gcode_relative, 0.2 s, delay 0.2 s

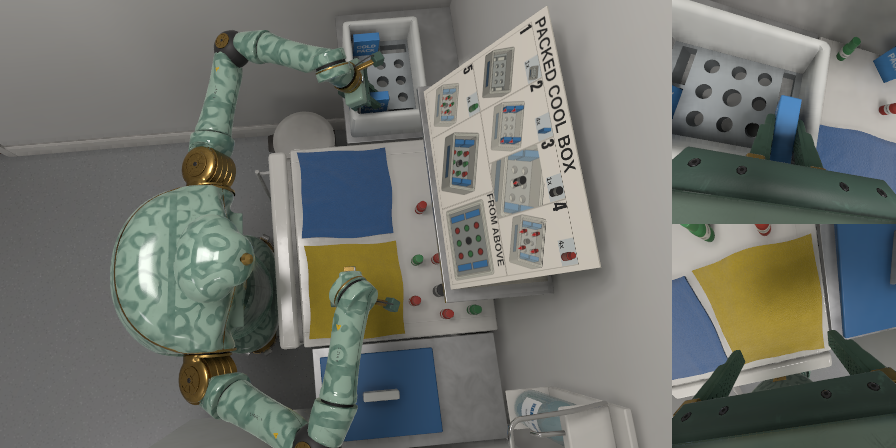R 458 -88 163, 0 0 -100, 0 -100 0, 110. L 554 430 136, 54 0 -84, 4 -100 2, 24. Base. Camera 423 -138 1277, 1 21 -98, 100 -5 0

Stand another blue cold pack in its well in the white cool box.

T2 G91 G1 X0.6 Y-0.8 Z-1.9 A0.0 B0.0 C0.0 S0.3
